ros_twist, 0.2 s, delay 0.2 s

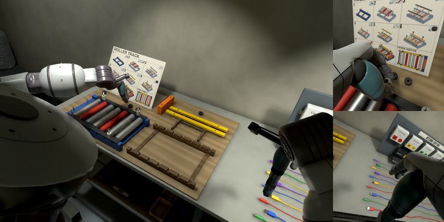R 636 -256 320, 0 0 -100, 100 0 0, 119, tips 21 -14 152, 30 130 154, 6 130 155. L 701 576 127, 29 -17 -94, -53 -85 -1, 9, tips 21 -43 152, 30 -71 154, 6 -73 154. Base. Camera 128 -288 795, 59 55 -59, 72 -70 6

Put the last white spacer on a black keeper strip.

right_twist: {linear: {x: 0.000, y: 0.000, z: 0.000}, angular: {x: 0.00, y: 0.00, z: 0.00}}
right_gripper: {position: 0.119}
right_thumb: {thumb_x: 0.000, thumb_y: 0.000, thumb_z: 0.000}
right_index: {index_x: 0.000, index_y: 0.000, index_z: 0.000}
right_middle: {middle_x: 0.000, middle_y: 0.000, middle_z: 0.000}
left_twist: {linear: {x: -0.221, y: 0.096, z: 0.031}, angular: {x: -0.01, y: 0.02, z: -0.42}}
left_gripper: {position: 0.000}
left_thumb: {thumb_x: 0.000, thumb_y: 0.000, thumb_z: 0.000}
left_index: {index_x: 0.000, index_y: 0.000, index_z: 0.000}
left_middle: {middle_x: 0.000, middle_y: 0.000, middle_z: 0.000}
cmd_vel: {linear: {x: 0.000, y: 0.000}, angular: {z: 0.00}}
